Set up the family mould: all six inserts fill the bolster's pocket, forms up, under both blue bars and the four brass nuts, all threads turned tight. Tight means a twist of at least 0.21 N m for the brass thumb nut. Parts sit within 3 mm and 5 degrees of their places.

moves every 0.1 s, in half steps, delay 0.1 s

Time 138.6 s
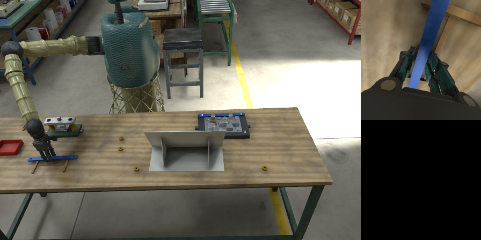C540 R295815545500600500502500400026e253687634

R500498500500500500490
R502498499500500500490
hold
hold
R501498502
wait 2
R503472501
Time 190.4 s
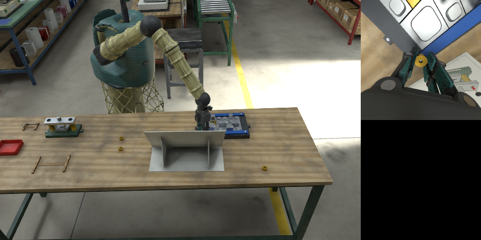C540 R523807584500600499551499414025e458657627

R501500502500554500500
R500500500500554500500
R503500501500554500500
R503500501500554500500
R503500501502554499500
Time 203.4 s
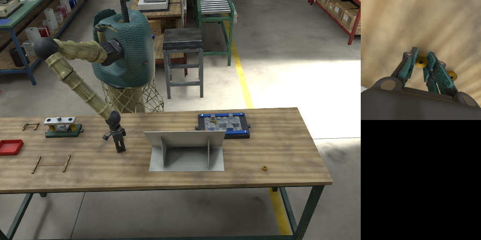C540 R397817562500600500464500593025e329662583

R504452502497496499500e479474523
R508430505491474497500e473460536
R513424506482450495500e474450545
R523430506475434497500e487448542
R530444509471426500500e501454535
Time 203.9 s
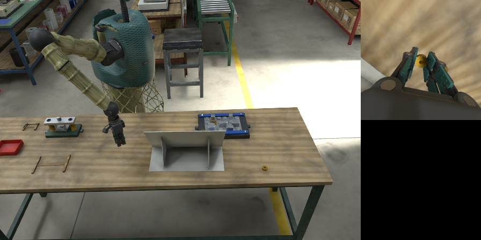C540 R399802562504600491442510581025e324654591

R535458510468424502500e516458528
R538464511467424505500e517466522
R542466513465426508500e516476514
R543468515464428511500e514486507
R549472516464432514500
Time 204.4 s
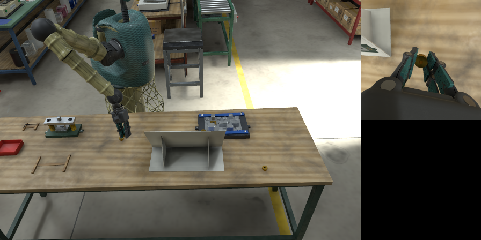C540 R409791565514594467404520519025e328643598

R551474517463436517500
R549476516469448515500
R540480514478464510500
R521490510489482505500
R507496503
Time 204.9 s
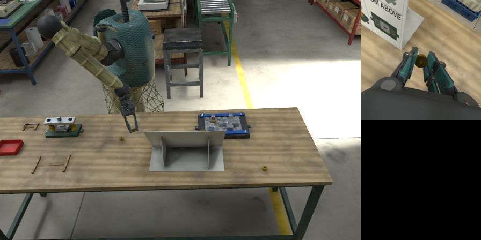C540 R422785569521585451405506468025e337640597

hold
R500500500500500500500
hold
B500500508
B500500521
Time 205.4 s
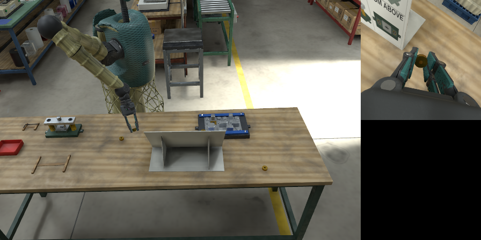C540 R422785569522585452406506467025e337640597

R503500501 B500500535
R506498501 B500500547
R504498502 B500500558
R502498503 B500500567
B500500572
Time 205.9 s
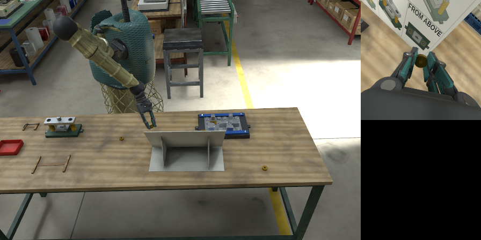C540 R450785576530585456412506452025e358640591

R504500502 B500500573
B500500572
B500500568
R498498501 B500500560
B500500550
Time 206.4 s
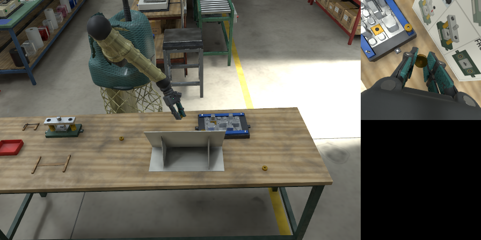C540 R492785597540585465428505431025e400640587

R497498499 B500500537
R497498499 B500500522
R497498499
R494498499
hold
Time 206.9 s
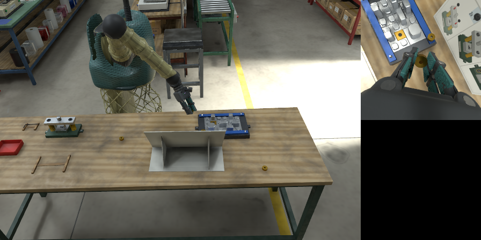C540 R505785607543585469434506425025e418640589

hold
hold
R525492498501500502500
R550484496503498505500
R581472504504494507500
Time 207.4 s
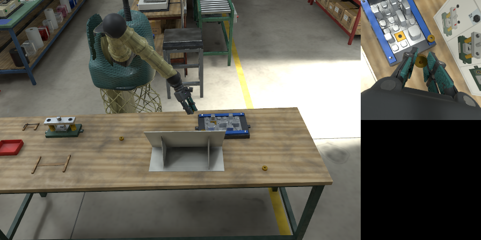C540 R508784606542585470434506425025e419639590

R605464511505492504500
R617470500504492500500e586468573
R616482484503494498500e581490555
R595494477505496504500e572500544
R572500479505496508500e553510523
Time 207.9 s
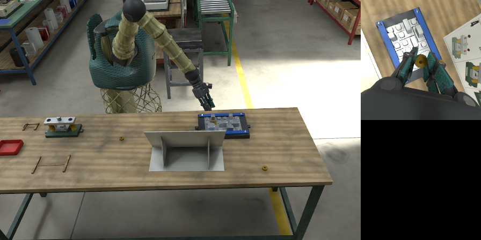C540 R535778605541588475439507421025e441629610

R560500482505496511500e527532475
R559502481506498513500e510554439
R576510470512498518500e514584415
R596518461515498524500e533610412
R604526459515498526500e555618431
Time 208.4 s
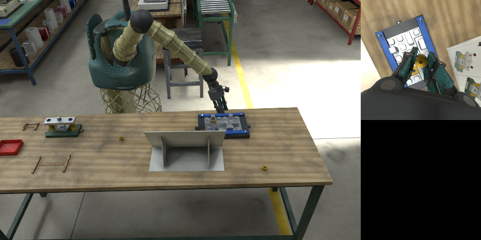C540 R555780598528595483440504420025e450640602

R603530460515498526500e575612461
R590538463512498523500
R583550466511498521500
R568560473511498517500
R542562484508498512500
